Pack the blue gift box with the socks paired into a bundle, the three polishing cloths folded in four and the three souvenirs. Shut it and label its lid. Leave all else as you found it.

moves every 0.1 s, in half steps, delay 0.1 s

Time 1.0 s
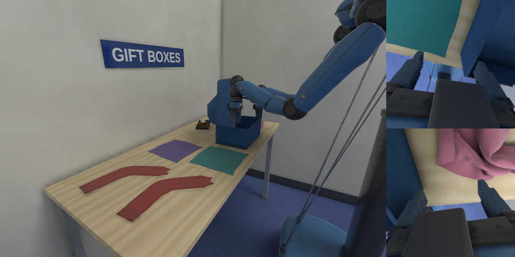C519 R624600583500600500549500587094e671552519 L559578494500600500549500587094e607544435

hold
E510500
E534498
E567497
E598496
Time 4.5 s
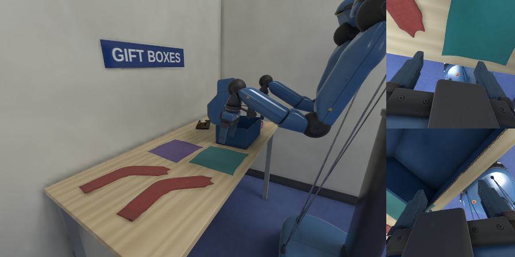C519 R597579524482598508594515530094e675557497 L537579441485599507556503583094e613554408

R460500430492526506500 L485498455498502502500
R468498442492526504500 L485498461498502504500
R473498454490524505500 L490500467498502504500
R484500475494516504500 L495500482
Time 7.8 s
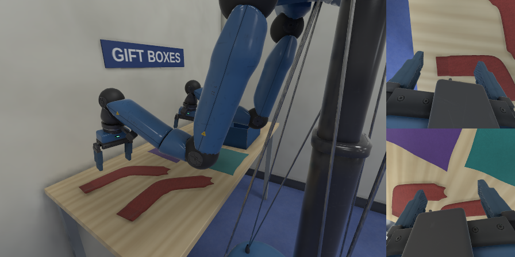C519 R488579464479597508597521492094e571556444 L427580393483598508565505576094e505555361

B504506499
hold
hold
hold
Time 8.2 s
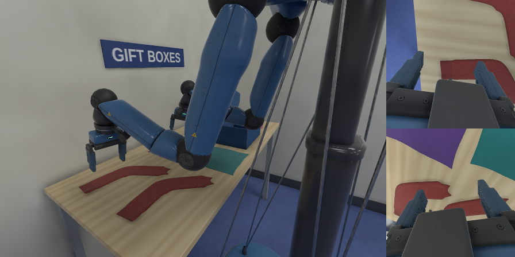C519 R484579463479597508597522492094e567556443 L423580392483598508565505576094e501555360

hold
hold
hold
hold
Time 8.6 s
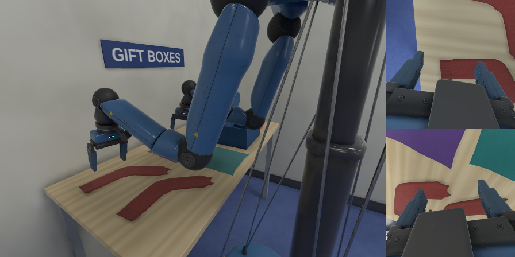C519 R485579464479597508597522492094e567556443 L424579392483598508565506576094e501555360

hold
hold
R500506500e500508500 L500506500e500508500
R500522500e500522500 L500522500e500522500
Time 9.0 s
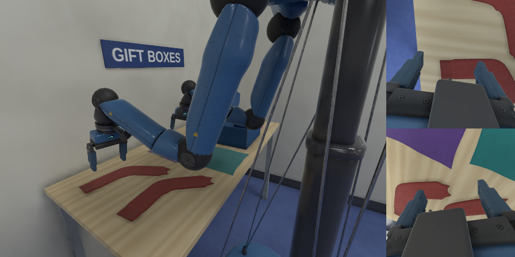C519 R485579464479597508597522492094e567556443 L424579392483598508565506576094e501555360

R500538500e502536500 L500538500e500536500
R500548500e502542500 L500548500e502542500
R500550500e504542499 L500550500e504542499
R500544500e502540500 L500544500e502540500
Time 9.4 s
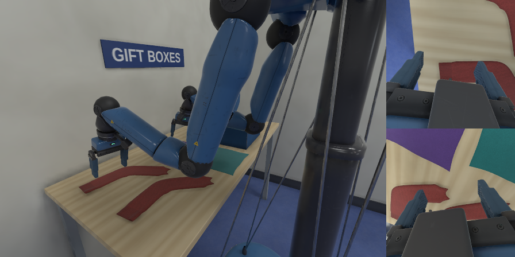C519 R485585464479597508597522492094e568563443 L424585392483598508565505576094e502562360

R500538500e500540500 L500538500e500540500
R500534500e498540500 L500534500e498540500
R500524500e494538501 L500524500e496538503
L500510500
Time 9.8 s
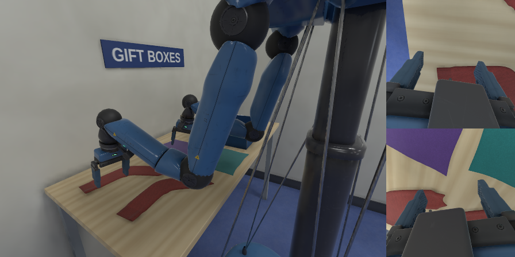C519 R485595464479597508597522492094e568572443 L424595392483598508565506576094e502571360

hold
hold
hold
hold
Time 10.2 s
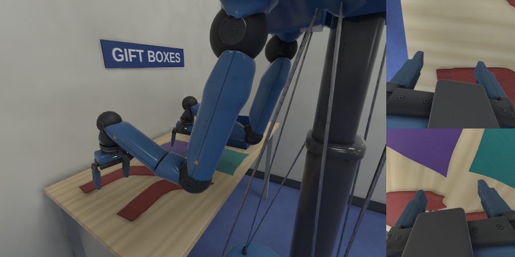C519 R484597464479597508597522492094e567575443 L424597392483598508565506576094e501573360

E497503
E485513
E473524
E470526
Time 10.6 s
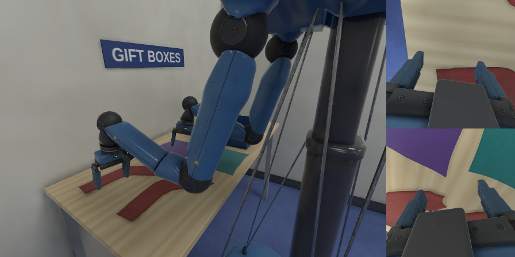C519 R485597464479597508597522492094e567575443 L424598392483598508565506576094e501573360

hold
hold
hold
hold
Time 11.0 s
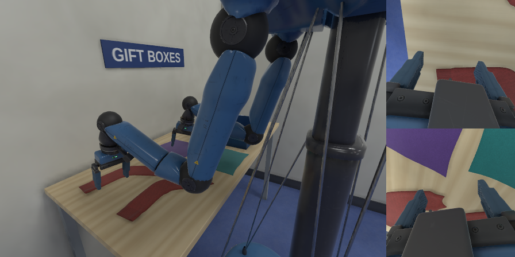C519 R485597464479597508597522492094e567575443 L424597392483598508565506576094e501573360

hold
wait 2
R489506491499500496494 L484506509499500498494
R478512482498500494489 L468512520499500496489
R470516477498500494500 L457514525499498496500
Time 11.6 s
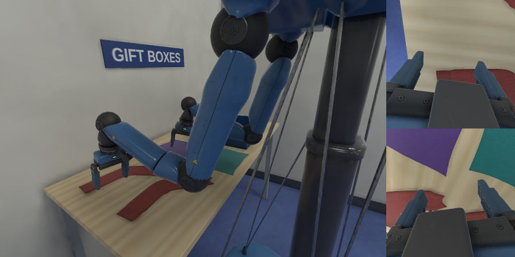C519 R483598462481598507598520492093e566574443 L422598393484598508565505576094e500573360

R466518477498500492490 L454516526499498496483
R463516475496500493500 L450518529499500496500
R465518473496500495495 L449518532499500496495
R464520471498500494500 L447518532499498496500
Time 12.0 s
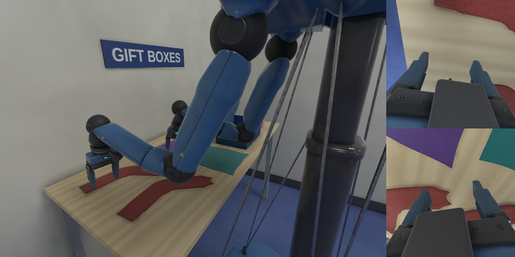C519 R475602457486599505599515492072e559572443 L411602400487599506565504576072e490568365

R462518472498500494494 L447518532499498496495
R462518472496500493500 L447518532499498496500
R462518472496500493495 L447518532499500496494
R463518473498500494500 L448516530499500498500
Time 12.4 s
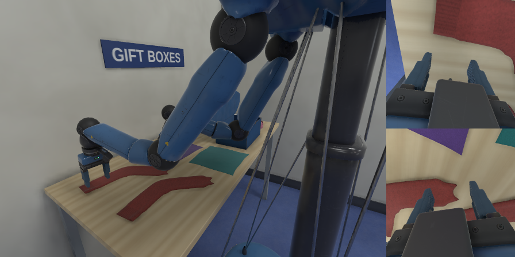C519 R467607451491600503599509491061e550569442 L399607407491599505564502577061e479561371

R465516475498500494494 L452516529499498498495
R470514477496500495500 L456514528499498496500
R473512481496500495495 L459512525499500496494
R478512483498500492500 L466510520499500498500
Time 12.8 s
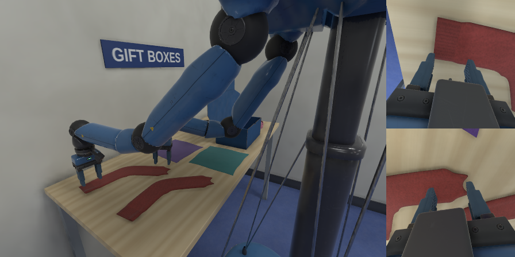C519 R460610446496600502600504491050e542565441 L389611413494600504563501577050e467550377

R483510484498500494500 L475508516499498498500
R491504490497500497500 L486502508
L496498501500500500500
hold
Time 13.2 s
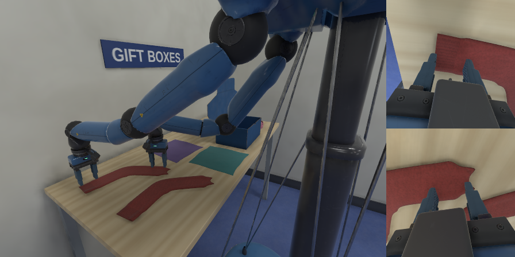C519 R456612443500600500600500491050e536561440 L384612416495600503563501578050e459539381

hold
hold
hold
R498508501 L501508502498500499500
R498516501 L503516503497500497500
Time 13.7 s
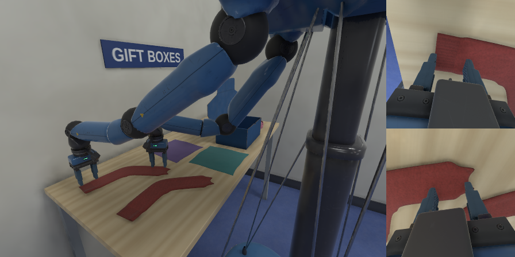C519 R457612443500600500600500491050e536561440 L384612416495600503563501578050e459539381

R496520501 L503518503499500496500
R496520499 L505520503499500496500
R498518499 L505516503499500496500
R498516499 L504510501
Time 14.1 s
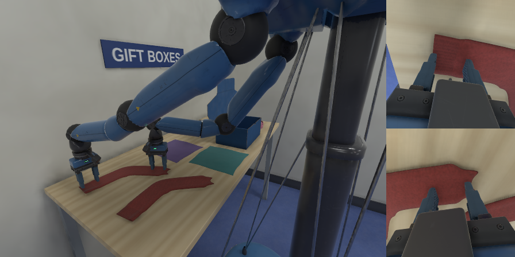C519 R456616443500600500600500491050e535561440 L385616416498600501563500578050e455532383

R498512501 L504504499
R500508500 Le491480505
hold
L500498500498500501500
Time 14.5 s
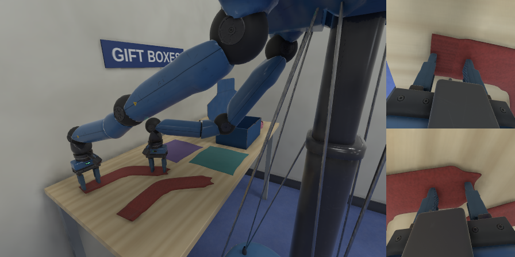C519 R455619443500600500600500491050e535560440 L386618416499600501563500578050e453528384

Le497504503
hold
hold
hold
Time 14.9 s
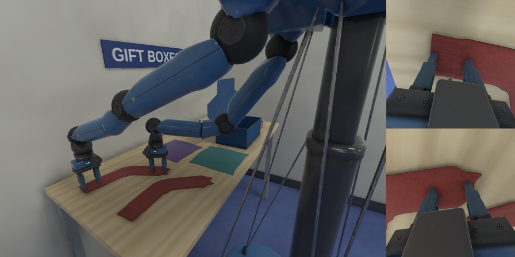C519 R455619443500600500600500491050e535560440 L386618416499600500563501578050e452526385

L500498500
hold
L499500502502500501500e509522495
L497500503504500505500
L500500500505500509500
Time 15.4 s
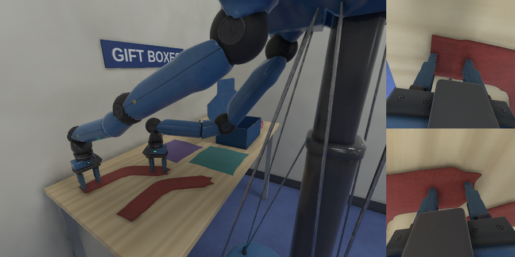C519 R455619443500600500600500491050e535560440 L386618417498600501563500578050e453528385

L502498499505500511500
L502498499505500509500
hold
L500500500
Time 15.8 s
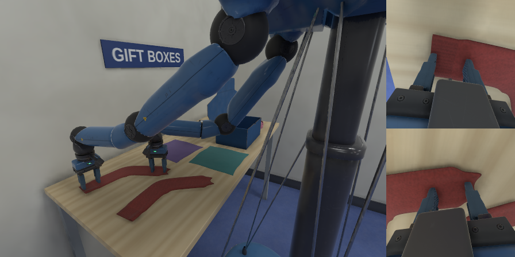C519 R456619443500600500600500491050e535560440 L386618417492600504563502578050e461542381

hold
hold
L500502500
L500506500
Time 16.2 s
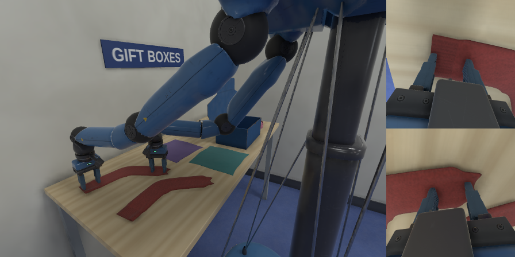C519 R456619443500600500600500491050e535560440 L386618417492600505563502578050e461542381

L500506500
L500506500
hold
hold
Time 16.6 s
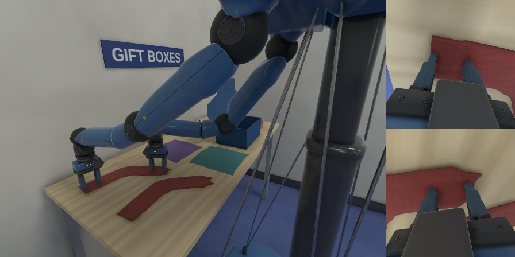C519 R456619443500600500600500491050e535560440 L386619417492600505563502578050e461541381

R500502500500500500490 L500504500500500500490
R500500500500500500490 L500504500500500500490
R500500500500500500490 L500502500500500500490
R500502500500500500490
hold
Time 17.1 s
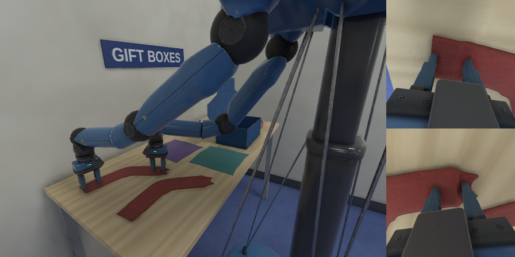C519 R456619443500600500600500491040e535560440 L386619417492600505563501578042e460541381

hold
L500502500500500500492
hold
hold
